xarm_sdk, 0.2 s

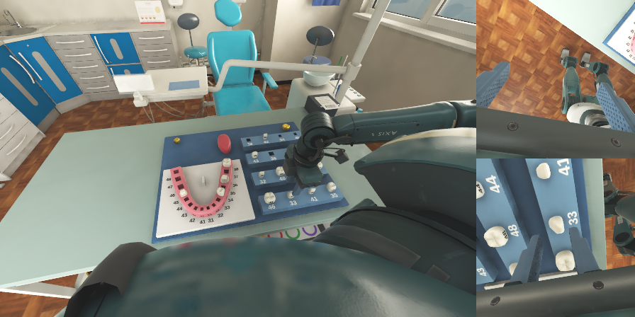R 265 -326 92, 0 0 -100, -95 33 0, 34. L 361 321 471, 0 0 -100, 0 -100 0, 110. Base. Head -30 48. Camera 97 -39 534, 58 -33 -74, -50 -87 0
right.set_servo_cartesian([265.0, -325.9, 92.2, -179.8, 0.2, -109.0])
right.set_gripper_position(265)
left.set_servo_cartesian([360.9, 320.8, 470.6, 180.0, 0.0, 0.1])
left.set_gripper_position(850)
base.move(0.0, 0.0, 0.0)
head.move(-30.1, 48.1)

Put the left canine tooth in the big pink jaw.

right.set_servo_cartesian([264.5, -325.7, 79.2, -179.9, 0.2, -108.9])
base.move(0.2, 0.0, 0.0)
head.move(-29.9, 48.0)
